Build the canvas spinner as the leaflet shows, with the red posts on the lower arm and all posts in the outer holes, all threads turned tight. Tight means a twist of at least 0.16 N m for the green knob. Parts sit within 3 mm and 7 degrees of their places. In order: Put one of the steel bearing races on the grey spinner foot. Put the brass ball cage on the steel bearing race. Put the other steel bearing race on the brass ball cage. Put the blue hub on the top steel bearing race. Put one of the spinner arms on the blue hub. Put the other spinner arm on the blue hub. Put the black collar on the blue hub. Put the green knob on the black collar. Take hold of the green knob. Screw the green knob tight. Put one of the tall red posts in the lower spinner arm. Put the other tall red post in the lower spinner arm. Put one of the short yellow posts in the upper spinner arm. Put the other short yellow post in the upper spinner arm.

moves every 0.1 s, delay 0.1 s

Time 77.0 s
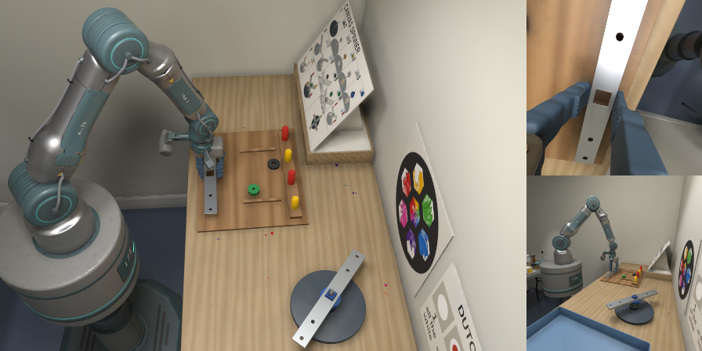C554 R453808480494600499400494493037e419659451

R527464468501517500500
R534473460500521500500
R538480457499524500500
R539483456499526500500
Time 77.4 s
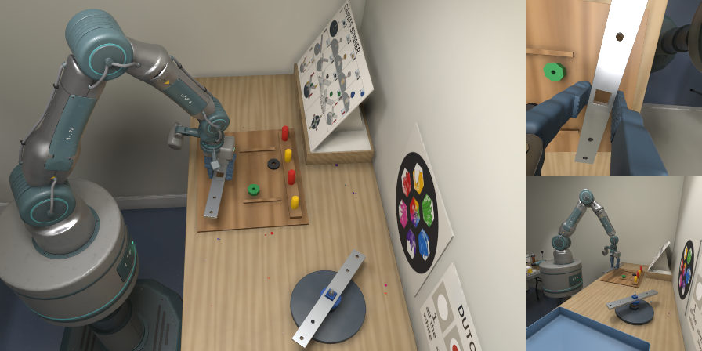C554 R466795465494600502403494521037e419654438

R539485455500527499500
R539485455499528499500
R539485455499529499500
R540486455499530499500
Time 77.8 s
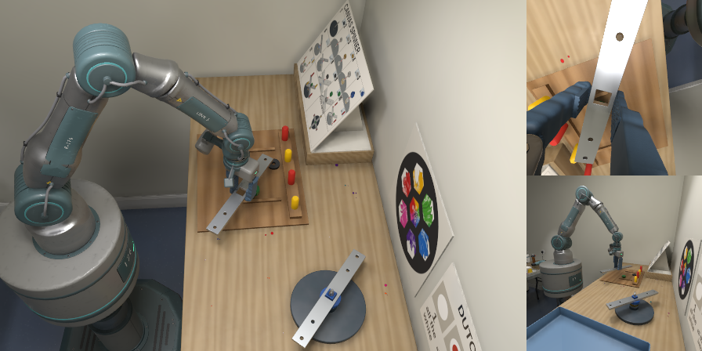C554 R483788446495600504420494559037e424655427

R540486455499531499500
R539485455499532500500
R539485455500532500500
R539486455500531499500
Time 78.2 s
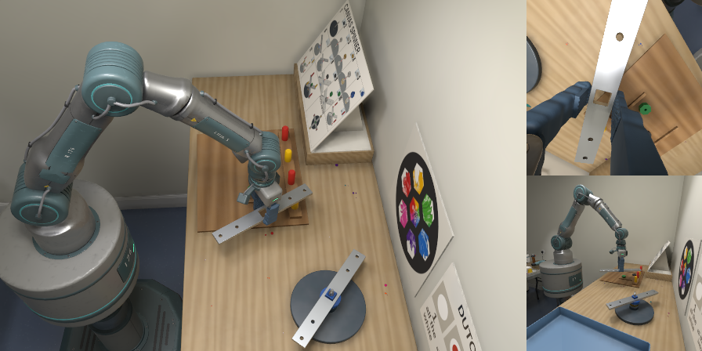C554 R501782426497600505457494590037e430659417

R539486456499530499500
R540485456499530499500
R540485456499529499500
R539486456499528499500
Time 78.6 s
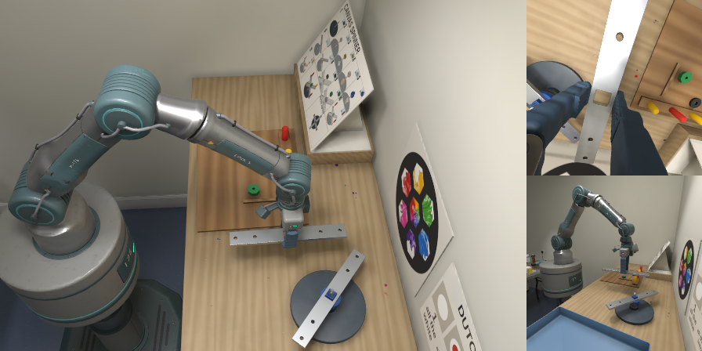C554 R518777407499600506502494600037e438665408

R539487456499526500500
R539490456499524500500
R537501458499523499500
R533514462499520499500
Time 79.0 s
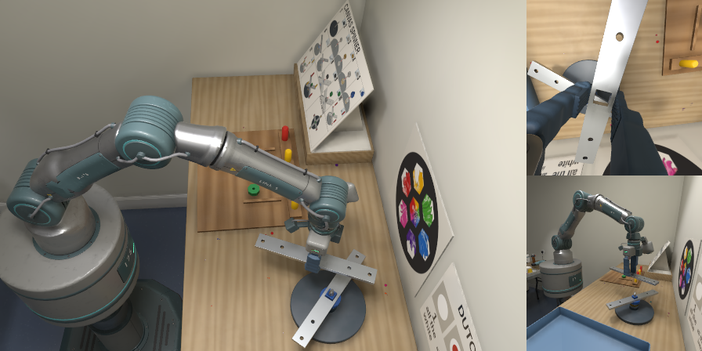C554 R534772389501600506536494593037e446674401

R521524475500515499500
R509528489500510499500
R502523499
R499516502
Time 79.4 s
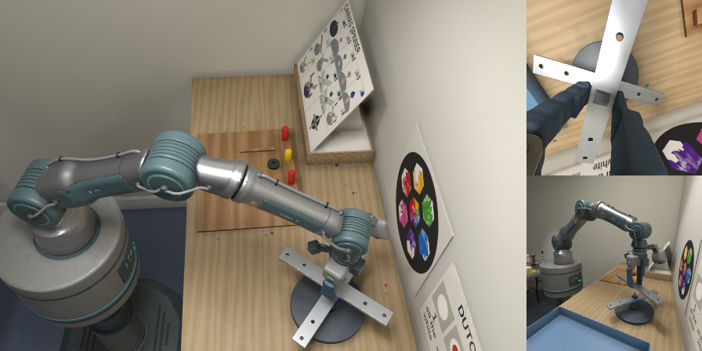C554 R544782377502600506558494581037e454688394

R498507502
hold
hold
R499498502
